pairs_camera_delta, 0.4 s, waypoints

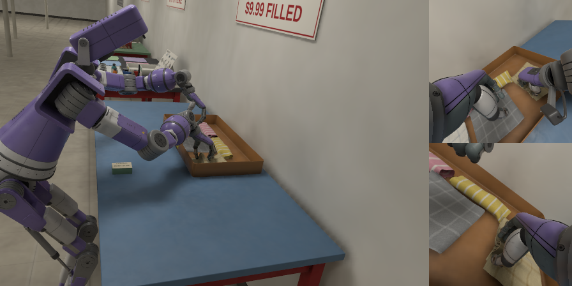R -56 65 1625, -11 92 38, 95 -1 30, 43, tips 15 20 124, 21 78 125, 4 78 125, -13 73 122. L -100 -107 1672, -25 96 16, -97 -23 -12, 23, tips 15 -28 125, 21 -66 125, 4 -66 125, -13 -66 122. Base. Camera 694, 12 -92 -37

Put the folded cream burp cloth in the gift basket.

R: position x=+2 y=+3 z=+1 rotation rx=-0.1 ry=+0.0 rz=+0.0 grip=+49 thumb thumb_x=-1 thumb_y=-28 thumb_z=+0 index index_x=+0 index_y=+23 index_z=+0 middle middle_x=+0 middle_y=+24 middle_z=+0 ring ring_x=+0 ring_y=+27 ring_z=+0 | L: position x=+0 y=+0 z=+0 thumb thumb_x=+0 thumb_y=+0 thumb_z=+0 index index_x=+0 index_y=+1 index_z=+0 middle middle_x=+0 middle_y=+0 middle_z=+0 ring ring_x=+0 ring_y=+1 ring_z=+0 | base forward=+0 left=+0 turn_left=+0.0
